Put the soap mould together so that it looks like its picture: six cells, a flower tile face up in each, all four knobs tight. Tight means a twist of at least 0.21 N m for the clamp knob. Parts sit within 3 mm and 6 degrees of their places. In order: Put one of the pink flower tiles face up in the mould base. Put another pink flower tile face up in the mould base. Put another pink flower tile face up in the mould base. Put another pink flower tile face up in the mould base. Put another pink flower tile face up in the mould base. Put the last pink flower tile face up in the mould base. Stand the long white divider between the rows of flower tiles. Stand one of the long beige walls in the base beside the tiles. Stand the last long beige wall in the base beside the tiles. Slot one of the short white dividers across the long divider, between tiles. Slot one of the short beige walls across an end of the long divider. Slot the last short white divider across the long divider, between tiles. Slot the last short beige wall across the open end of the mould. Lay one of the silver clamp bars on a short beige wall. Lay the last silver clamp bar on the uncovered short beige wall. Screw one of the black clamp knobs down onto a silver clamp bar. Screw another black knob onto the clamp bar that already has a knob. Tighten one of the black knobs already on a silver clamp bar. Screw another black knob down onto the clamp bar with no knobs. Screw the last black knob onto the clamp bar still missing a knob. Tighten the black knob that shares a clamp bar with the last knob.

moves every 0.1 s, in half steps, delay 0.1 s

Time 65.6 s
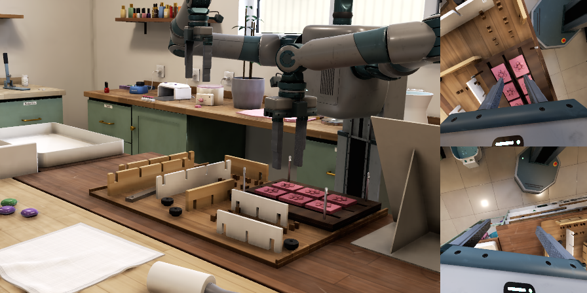C512 R482541706500600500546500411128e466511780 L539581576500600500592500539056e615498541

L348494557500614500500
L346500556500614502500e337496544
L346504556500614502500e341502553
L349510555500606502500e345512560
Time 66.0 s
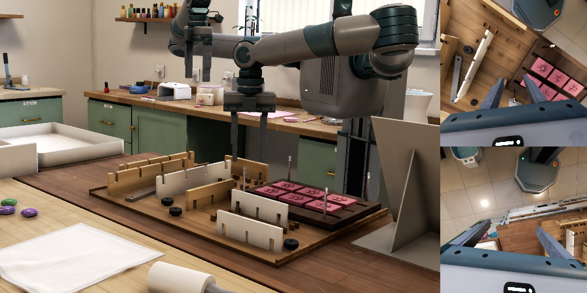C512 R482541706500600500546500411128e466511780 L517581584501600500599499486056e595496546

L351518553500594502500e355522564
L369528547500576502500e374528562
L395538538500554502500e398530555
L429538525500534502500
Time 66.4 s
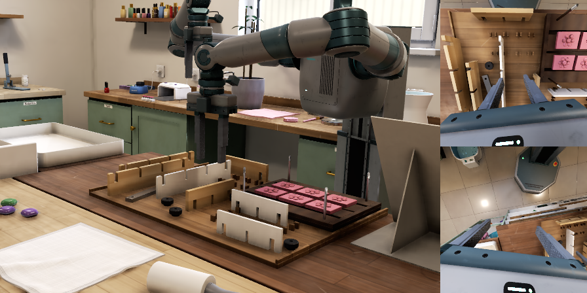C512 R482541706500600500546500411128e466511780 L492585593501600500578499437056e567499557

L458532513
L483524504
L494514501
L500508500
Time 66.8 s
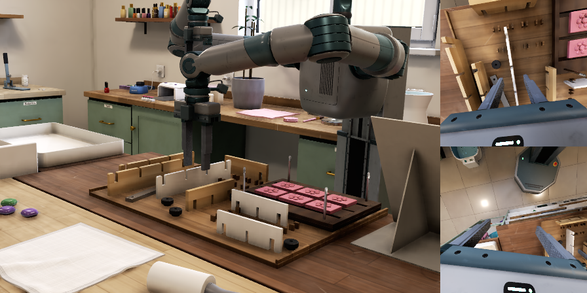C512 R482541706500600500546500411128e466511780 L487590594501600500573499432056e562502561

hold
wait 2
L502498500
hold
hold
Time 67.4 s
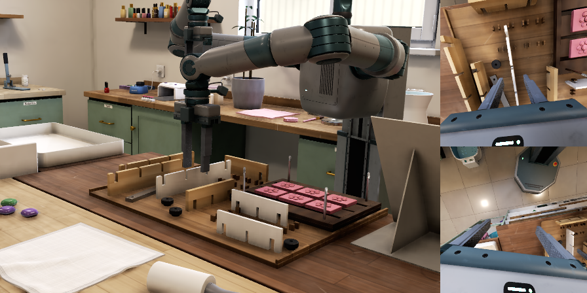C512 R482541706500600500546500411128e466511780 L487590594500600500573499432056e562503560

hold
hold
L502498498
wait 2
L504508499502500502464
L504518499
L504528501
L504530501
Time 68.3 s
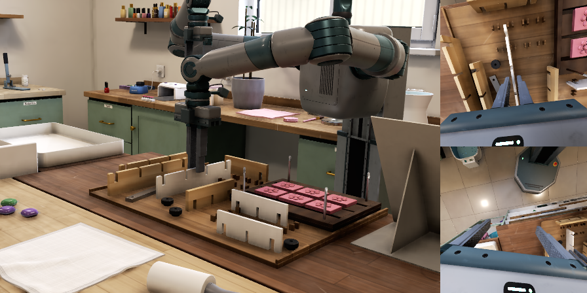C512 R482541706500600500546500411128e466511780 L487593594500600500573500432020e563504560

L502524500
L502518500
hold
hold
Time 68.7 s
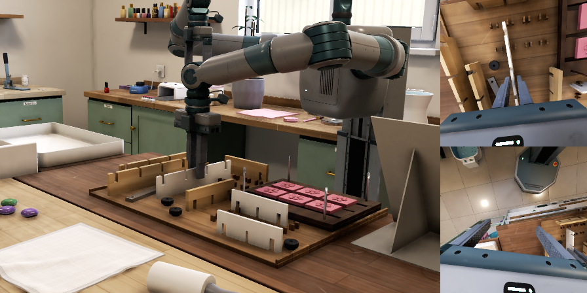C512 R482541706500600500546500411128e466511780 L487596594500600500573501432020e563506560

L502500500
hold
hold
L502498500500500500480
hold
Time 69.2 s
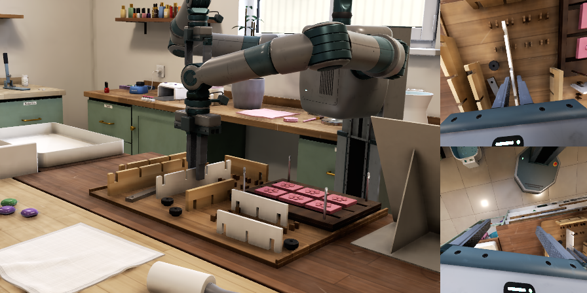C512 R482541706500600500546500411128e466511780 L487597594499600500573501432006e562506560

hold
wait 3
L502492500
L502482500
L504462501
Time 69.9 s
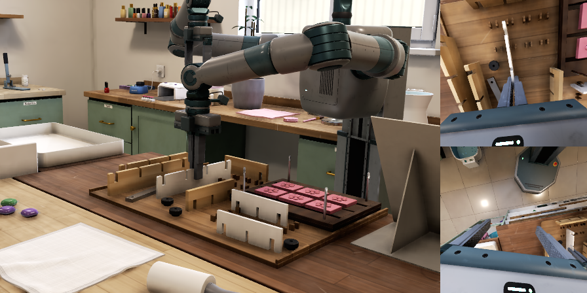C512 R482541706500600500546500411128e466511780 L487596594500600500573501432005e563506560

L504440499
L516414493500494500500
L536392483500484500500
L568388470500464500500e566434471
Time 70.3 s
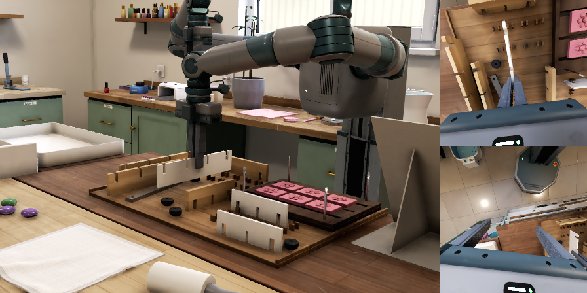C512 R482541706500600500546500411128e466511780 L489585593499600500575501434005e566500559

L600398454500442500500
L627422442500420500500
L646446434500404498500
L652468431500392498500
